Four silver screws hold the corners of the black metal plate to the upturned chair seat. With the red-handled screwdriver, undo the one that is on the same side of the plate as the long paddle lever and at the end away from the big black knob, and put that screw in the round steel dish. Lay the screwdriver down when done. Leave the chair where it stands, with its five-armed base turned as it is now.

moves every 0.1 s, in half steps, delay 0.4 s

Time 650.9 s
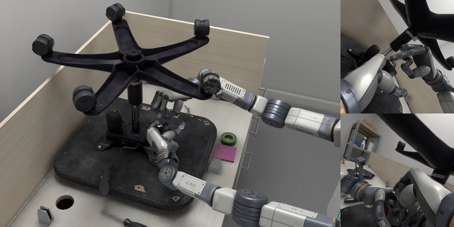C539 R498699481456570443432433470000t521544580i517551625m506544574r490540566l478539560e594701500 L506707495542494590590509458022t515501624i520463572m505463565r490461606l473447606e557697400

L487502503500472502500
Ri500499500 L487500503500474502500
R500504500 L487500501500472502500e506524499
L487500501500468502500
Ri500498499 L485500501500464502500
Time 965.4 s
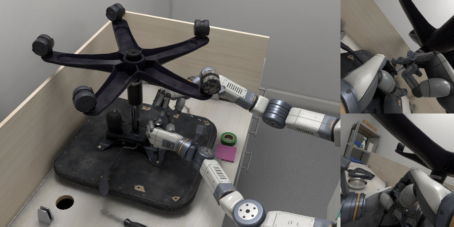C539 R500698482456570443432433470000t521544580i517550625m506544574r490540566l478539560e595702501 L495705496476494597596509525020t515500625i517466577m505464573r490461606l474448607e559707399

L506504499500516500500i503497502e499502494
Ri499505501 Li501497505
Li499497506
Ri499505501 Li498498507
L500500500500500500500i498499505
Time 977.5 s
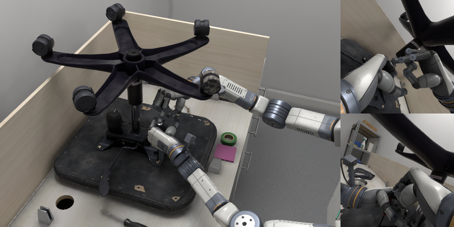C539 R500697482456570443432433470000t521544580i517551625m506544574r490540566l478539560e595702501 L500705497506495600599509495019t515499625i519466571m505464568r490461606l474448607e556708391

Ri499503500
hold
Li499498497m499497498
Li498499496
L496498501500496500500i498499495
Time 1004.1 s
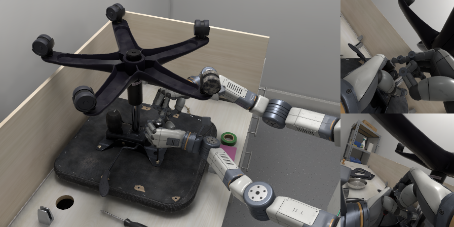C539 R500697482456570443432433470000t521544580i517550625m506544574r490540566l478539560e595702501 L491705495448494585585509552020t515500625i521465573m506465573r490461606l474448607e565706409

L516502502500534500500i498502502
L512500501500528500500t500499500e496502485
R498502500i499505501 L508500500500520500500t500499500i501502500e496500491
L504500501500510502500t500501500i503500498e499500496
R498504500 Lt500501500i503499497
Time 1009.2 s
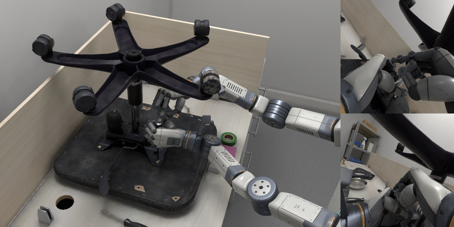C539 R500697482456570443432433470000t521544580i517550625m506544574r490540566l478539560e595702501 L489705494439495579578509562018t515500625i518467571m505465574r490461606l474448607e570704416

L500500500500502500500i501498501
L505500503500516500500i501498498
L511498505500532500500i501499497e452514435
L517498506500548500500i500500495e446506417
L525496508502564500500i499501494
L525498506500564500500i498501494
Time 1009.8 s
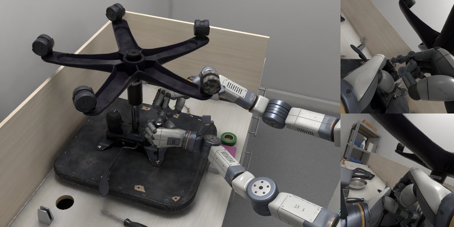C539 R500697482456570443432433470000t521544580i517550625m506544574r490540566l478539560e595702501 L490705495440495580580509560019t515500625i519466576m505465573r490461606l474448607e568705412

L520500501500548500500i498502496
L516500502500534502500t500501500i498502500
L514502501500530502500t500501500i499501504e494500484
L510502500498524500500t500499500i501499507e495498488
Ri499505501 L504502499498514500500t500499500i502499508e497500495
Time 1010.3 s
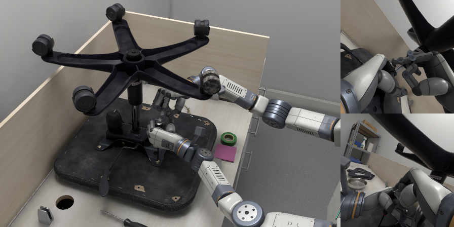C539 R500697482456570443432433470000t521544580i517550625m506544574r490540566l478539560e595702501 L497705497485494599598509516019t515500625i518466569m505466573r490461606l474448607e557706394

Li503498507
Ri499505501 Lt500501500i503498504
Lt500501500i502498499
L500500500500500500500t500500499i501500496m501499495
Lt500499500i499500495
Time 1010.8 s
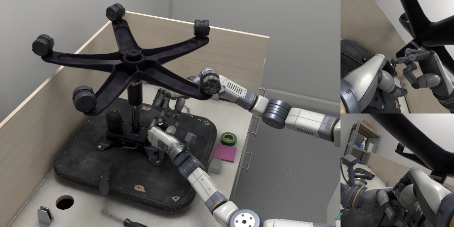C539 R500697482456570443432433470000t521544580i517550625m506544574r490540566l478539560e595702501 L500705497506495600599510495019t515500625i518467576m505466574r490461606l474448607e556706391

Li499500495
R500502500 Lt500501500i498500494m500498496
Li498500494
Ri499503500 Lt500500499i499500494m499498496
Lt500499500i500499495m499498496
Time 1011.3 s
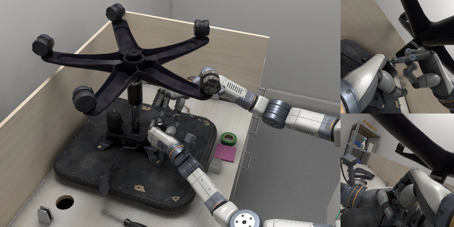C539 R500697482456570443432433470000t521544580i517551625m506544574r490540566l478539560e595702501 L500705496506495600599510495020t515500624i520465574m506465569r490461606l474448607e556706391

Li502499496
Li503498498
hold
hold
hold
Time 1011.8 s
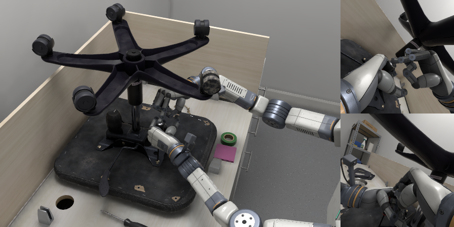C539 R500697482456570443432433470000t521544580i517551625m506544574r490540566l478539560e595702501 L501705497506495600599509495021t515500624i518465568m505464567r490461606l474448607e556706391

hold
L499502498
hold
Ri499502500
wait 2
L494500499500488500500
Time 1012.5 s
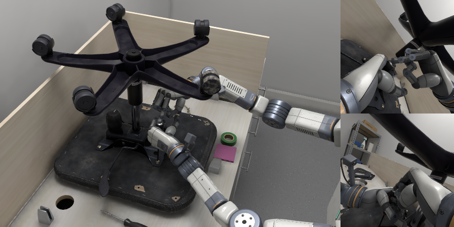C539 R500697482456570443432433470000t521544580i517551625m506544574r490540566l478539560e595702501 L500705497506495600599510495020t515499624i521463567m505464567r490461606l474448607e556706391

L490500500502478500500
L487502501500472500500
L484502500500464500500
Ri500501500 L476502498500444500500
L472504495500434500500
L477504494500440500500
L480504491500450500500
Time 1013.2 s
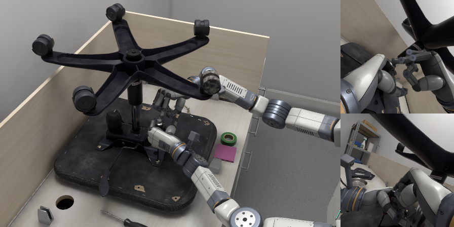C539 R500697482456570443432433470000t521544580i517551625m506544574r490540566l478539560e595702501 L498705497492495600599509508020t515499624i521463567m505464566r490461606l474448607e556706393

R499504498 L487504493500464500500
L495504497i499497499m501497499
Li498496500m501496500
Ri499503500 L498502500502500500500t500501500i498496501
Ri499503500 Li498496500m501496500
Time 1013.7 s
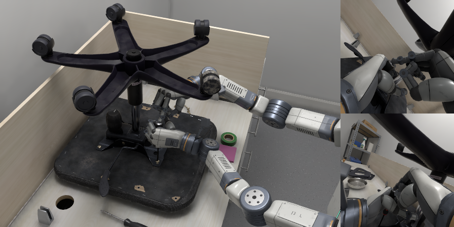C539 R500697482456570443432433470000t521544580i517550625m506544574r490540566l478539560e595702501 L490705495444495583582510556020t515499624i521463567m505464566r490461606l474448607e566705411

L498502500t500501500i499497498
Li499501503m500500506
Lt500499500i500503502m500500506
Lt500502500i501503501m499500506
Lt500502500i502504500m500502503
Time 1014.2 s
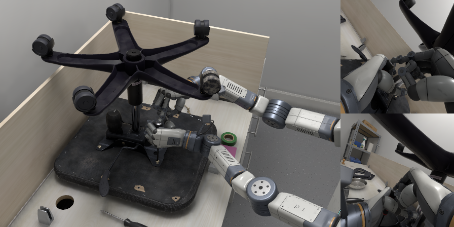C539 R500697482456570443432433470000t521544580i517550625m506544574r490540566l478539560e595702501 L489705494438495578578509562024t515500624i519460568m506462567r490461606l474448607e570704415

Lt500499500i502504500m500503500
Li502504500
Li500502501m500502498
Lt500503500i498500502
Lt500502500i498497502
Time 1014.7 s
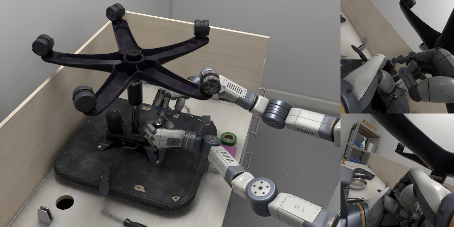C539 R500697482456570443432433470000t521544580i517551625m506544574r490540566l478539560e595702501 L489706494438495579578509562024t515502625i520463571m506462574r490461606l474448607e570704415

Lt500500499i499495502
Lt500498500i499494502
Li500498500
Lt500501500i500503499m500500501
L503500503500510500500i501505499
